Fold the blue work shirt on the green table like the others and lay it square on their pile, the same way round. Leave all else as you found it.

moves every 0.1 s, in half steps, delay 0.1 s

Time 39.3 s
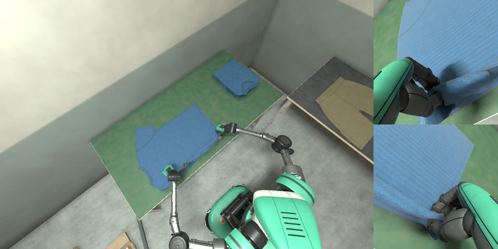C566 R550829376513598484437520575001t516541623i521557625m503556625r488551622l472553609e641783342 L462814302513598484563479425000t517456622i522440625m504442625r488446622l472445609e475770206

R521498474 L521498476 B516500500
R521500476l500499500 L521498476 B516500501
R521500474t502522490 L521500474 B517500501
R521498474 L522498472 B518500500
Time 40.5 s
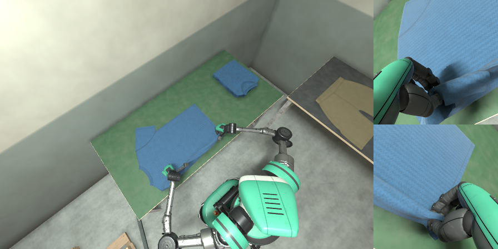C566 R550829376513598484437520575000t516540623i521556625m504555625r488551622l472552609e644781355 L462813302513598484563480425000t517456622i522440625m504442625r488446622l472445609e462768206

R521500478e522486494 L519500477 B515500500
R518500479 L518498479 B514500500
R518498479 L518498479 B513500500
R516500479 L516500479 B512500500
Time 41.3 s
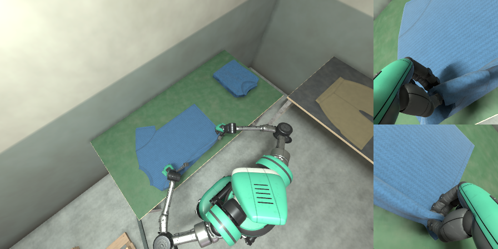C566 R549829376513598484437521575000t516540623i521556625m504555625r488551622l472552609e645777361 L462813303513598484563479425000t517456622i522440625m504442625r488446622l472445609e456767207

R511498488 L511498488 B507500500
R508498489 L508498489 B507500500
R508498491 L508498491 B506500500
R505500495 L505500495 B504500500
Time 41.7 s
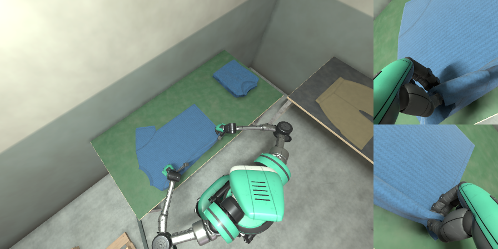C566 R550829376513598484437521575000t516540623i521556625m504555625r488551622l472552609e645776362 L462813302513598484563479425000t517456622i522440625m504442625r488446622l472445609e455767207

R503500494 L503500494 B503500500
R503498494 L503498494
hold
hold
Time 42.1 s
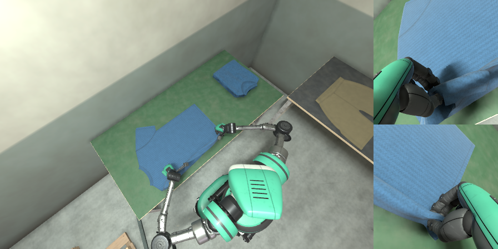C566 R550829376513598484437521575000t516540623i521556625m504555625r488551622l472552609e645776363 L462813302513598484563479425000t517456622i522440625m504442625r488446622l472445609e455766207

hold
hold
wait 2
R500500502498500498500 L497500506498500498500
R497500504494500497500 L491500513494500497500
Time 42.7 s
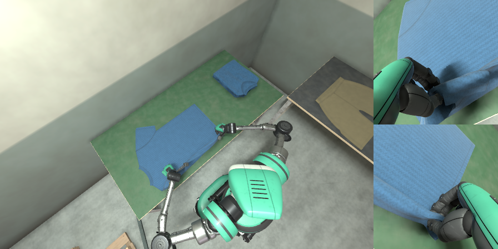C566 R550829376514598484437521575000t516540623i521556625m504555625r488551622l472552609e644776363 L462813303514598483563478425000t517456622i522440625m504442625r488446622l472445609e455767208

R495500507493500495500 L484502521493500495500
R494500511491500492500 L478504528491500492500
R491500513490500490500 L473506533489500492500
R491500513488500489500 L470508537488500489500
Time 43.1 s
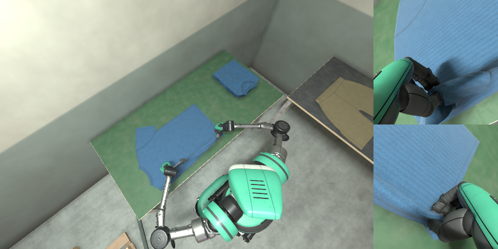C566 R548829378519595477439530573000t516540623i521556625m504555625r488551622l472552609e640778365 L457814308519595477561470427000t517457622i522440625m504442625r488446622l472445609e453768216

R491500513488500489500 L470512537488500489500
R491500513488500489500 L472514537488500489500
R489500512488500489500 L473516535489500492500
R489500512487500491500 L473518533489500492500
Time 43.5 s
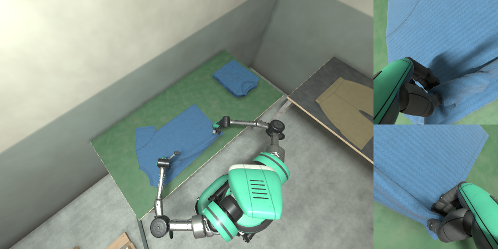C566 R547829380527591468442541570000t516540623i521556625m504555625r488551622l472552609e633780367 L451817316527591468558458430000t517457622i522440625m504442625r488446622l472445609e452770229

R490502510489500492500 L474522530489500492500
R492504511490500490500 L474526530489500492500
R492508511490500490500 L474530528491500492500
R489510512491500492500 L477534526491500494500
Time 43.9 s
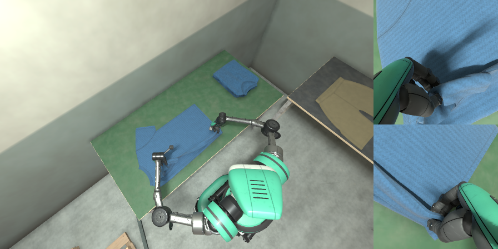C566 R545830382533586461445551566000t516540623i521556625m504555625r488551622l472552609e626782368 L446822323533586461555449434000t517457622i522441625m504442625r488446622l472445609e453772240

R492510509493500495500 L481532523493500495500
R495508507493500495500 L486528518495500495500
R495506505 L489522512496500497500
R497504504498500498500 L492516509496500499500e504498519
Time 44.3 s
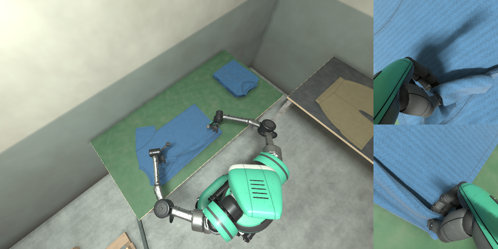C566 R543832384536582457447557563001t516540623i521556625m504555625r488551622l472552609e622783369 L442829327537582457553443437000t517457622i522441625m504442625r488446622l472445609e455775248

Le502494511
R500500500 L500500502
L500498500
hold
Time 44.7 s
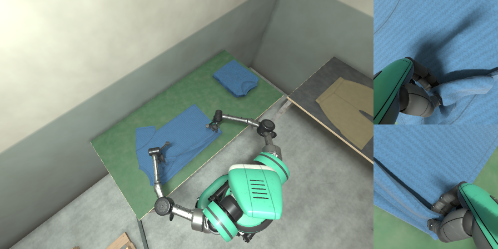C566 R543832384537582456447557563001t516540623i521556625m504555625r488551622l472552609e621783369 L442830327537582456553443437000t517457622i522441625m504442625r488446622l472445609e455774250

hold
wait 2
L498500502
L495500505
R500500500 L492500511
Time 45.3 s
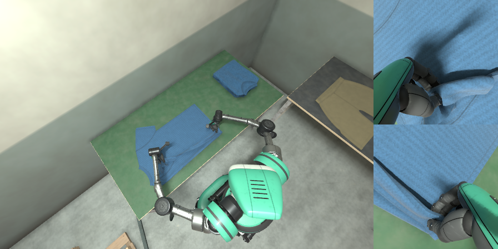C566 R543832384537582456447557563001t516540623i521556625m504555625r488551622l472552609e621783369 L441830328537582456553443437000t517457622i522441625m504442625r488446622l472445609e456774251

L489502514
R500502500498500500500 L489502516
L489502514
L490502510
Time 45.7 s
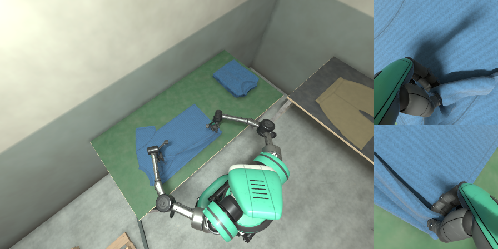C566 R543833384537582456447558563001t516540623i521556625m504555625r488551622l472552609e621783369 L439830331537582456553443437000t517457622i522441625m504442625r488446622l472445609e457774255

L493500507
L497500504
hold
hold
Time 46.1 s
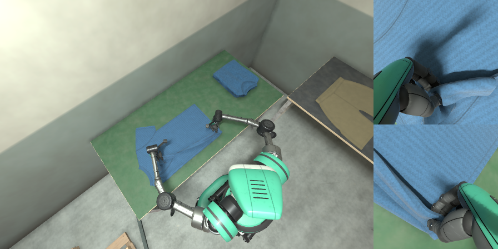C566 R543833384537582456447558563001t516540623i521556625m504555625r488551622l472552609e621783369 L438831332537582456553443437000t517457622i522441625m504442625r488446622l472445609e458774257

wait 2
L500498500
Rt502520492i499487495l500501500 Lt501483493i499513496m500506498
Rt500511496i499493497m500497498r500503500l500504500 Lt500493498i499509498m500503499r500498500l500498500
R500498500t499497500i500502499m500504500r500508500l500508500 L500496500t499506501i499501499m500498500r500494500l500494500
R500496500t499493501i500504500m500505500r500508499 Lt498510502i499498500m500497500r500493500l500494500
Rt499491501i500505500m500506500r500508500l500507500 L500496500t498511501i500496500m500496500r500493500l500493500
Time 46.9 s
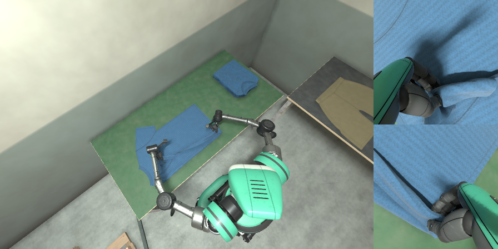C566 R543832384537582456447558563006t515537623i521559625m504559625r488558622l472559609e621783369 L438830332537582456553443437006t516462624i521441625m504440625r488441622l472440609e458774257

Rt499490501i500506500m500506500r500507500l500507500 L500496498t499510501i500494500m500495500r500495500l500494500
R502496498t500494500i500505500r500506500l501507500 Lt500505500i500496500r500496500l500495500
Rt500495500i500505500m500505500r500506500l501506500 L500496500t500504500i500495500m500495500r500495500l500495500
R500496500t500496500i500504500m500504500r500505500l500505500 Lt500503500m500496500l500496500
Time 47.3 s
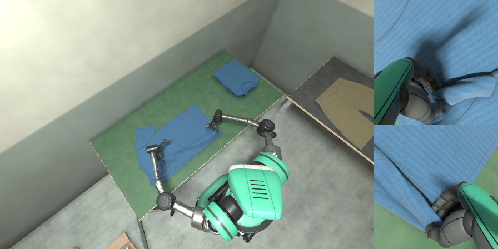C566 R543832384537582456447558563022t515528624i521565625m504565625r488566622l473567609e621783369 L438830332537582456553443437021t515471624i521435625m504435625r488435622l472433609e458774256

Rt500495500i500505500m500505500r500505500l500505500 L500496500t500505500i500495500m500495500r500495500l500495500
R497498504502500502500t500496500i500504500m500504500r500504500l500505500 L497496504502500500500r500496500
R492496511505500505500t500496500i500504500m500504500r500504500l500504500 L492496511506500503500t500505500i500495500m500496500r500495500l500495500
R487496514509500506500t500495500i500504500m500505500r500504500l500505500 L489496514507500507500t500504500m500496500
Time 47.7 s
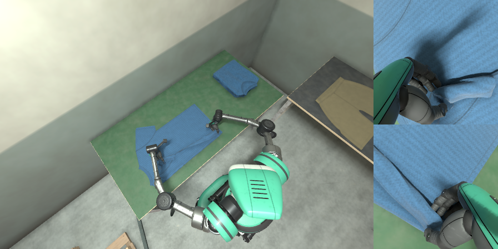C566 R542831385536583457446556564033t514523624i521571625m504571625r488572622l472574609e621783369 L437829333536583458553444436032t515477624i521429625m504430625r487429622l472427609e458773257

R487496516509500506500i500504500r500504500 L487494516509500508500t500505500i500496500m500496500r500496500l500496500
R487496516509500508500t501495500i500504500m500504500r500504500l500504500 L487494516509500508500i500496500m500496500r500496500l500496500
R487496516509500508500r500503500l500503500 L487496516509500508500t500504500i500496500m500496500r500496500l500496500
R484492519511500508500i500503500m500503500r500502500 L486494518511500508500t500503500i500497500m500497500
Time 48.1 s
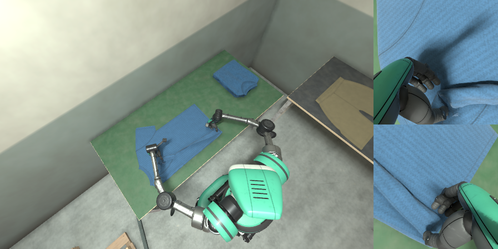C566 R539831389531587463444549567044t515517624i521576625m504576625r488577622l472579609e620782369 L434828337531588463556452433042t515481624i521424625m504424625r487424622l472422610e458773257

R479486526514500511500 L482488521512500511500
R473482532516500513500t500499500r500502500l500501500 L479484522516500513500t501502500i500499500m500499500r500498500l501498500
R473480533516500513500 L481484525518500514500m500499500
R473480532516500513500t500498500i500501500m500501500l500502500 L481484523516500513500t500502500i500499500m500499500
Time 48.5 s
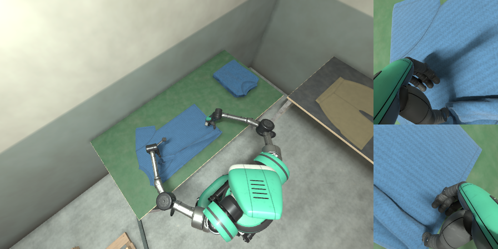C566 R534828396523593473440536571047t515516624i521578625m504578625r488578622l472580610e619782370 L429826342523593473560464428046t515484624i521422625m504422625r487421622l473419610e457773256

R473482532516500513500 L479484522516500513500t500501500i500499500m500499500
R473482532516500513500i500501500m500501500r500501500 L479486524516500513500t500501500i500498500m500499500r500499500l500499500
R473482532517500516500e497492504 L481486525516500513500t500501500i500499500m500499500
R479486524514502511500 L486488518512500511500e497494493
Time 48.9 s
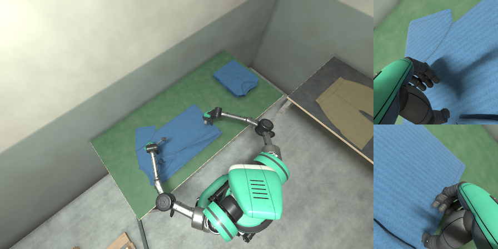C566 R527824403513598484437521575049t515515624i521579625m504579625r488579622l472581610e618781370 L425823348514598484563479425049t515485624i521421625m504421625r487421622l473418610e457772255

R491494513 L493494507507500505500
R498498502502500502500
hold
hold
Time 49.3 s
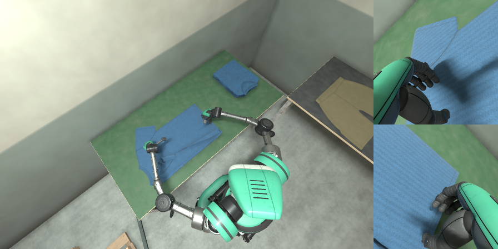C566 R526823405511598487437517576049t515515624i521579625m504579625r488580622l472581610e618781370 L424822349511598487563483425049t515486624i521421625m504421625r487420622l473418610e457772255

R499498494504500503500t500496500i500504500m500504500r500504500l500504500 L505496497504500503500t500504500i500496500m500496500r500496500l500496500
R495498485505500505500t500497500i500503500m500503500r500503500l500503500 L510496492505500505500t500503500i500497500m500497500r500497500l500498500
R493498474509500508500t500492500i500507500m500507500r500507500l500507499 L515494487509500508500t500507500i500493500m500493500r500493500l500493499
R490500466512500511500t500498500i500502500m500502500r500502500l500502500 L520492483512500511500t500502500i500498500m500498500r500498500l500498500
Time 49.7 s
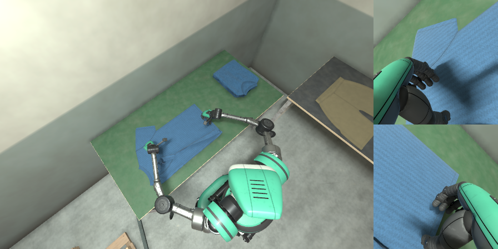C566 R525823402507599491436512576057t515511624i521583625m504583625r488584622l472586609e620781370 L425821348508599491564488424058t515489624i521417625m504417625r487416622l473414609e455772250

R488502459516500513500t500494500i500506500m500506500r500506500l500505499 L527492479516500513500t500506500i500494500m500494500r500494500l500495499
R487500453520500514500t500498500i500502500m500502500r500502500l500501500 L532494474519500516500t500502500i500498500m500498500r500498500l500499500
R488502449521500516500t500493500i500507500m500507500r500506500l501503499 L534496472521500516500t500507500i500493500m500493500r500493500l500494498
R489502451519500516500t500498500i500501500m500501500r500501500l501499500 L534496472519502516500t500503500i500498500m500498500r500498500l500498500
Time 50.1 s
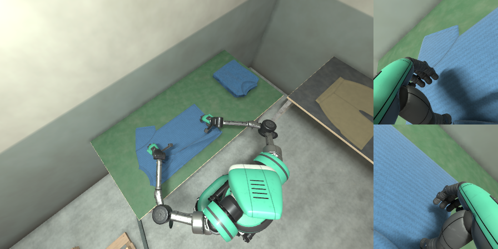C566 R521823393497600505436494577068t515506624i521588625m504588625r487589622l472590609e625784368 L431820343496600505565506424068t515495624i521411626m504411625r487411622l472409608e453774236

R489502453519500516500t500494500i500506500m500506500r500506500l500504499 L532498472519502516500t500507500i500493500m500493500r500493499l500494498
R491502453521500516500t500490500i500510500m500510500r500510500l500508497 L532500472519500516500t500511500i500490500m500490500r500490499l500492496
R493502450521500518500t500485499i500511500m500515500r500512500l500512495 L535502468519500516500t500514499i500486499m500485500r500488500l500490495e502502445
R496502446521500518500i500508500m501512500r500512500 L538502463521500516500t500510498l499491495e505502444
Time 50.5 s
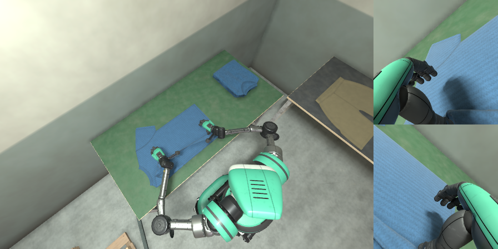C566 R519824383484597520438474574092t515493624i521600625m503600625r487600622l473597606e628787366 L438820337483597519562526426094t515508624i521398625m504399626r487399622l473402606e453775224

R498504447521500516500i500506499l499507496 L538504461521500518500r500494500e508508447
R498506449521500516500m500502500l499504498 L538508463521500518500e510510451
R499504461519500516500 L530510469519502516500
R501508472518498514500 L523514478516502513500
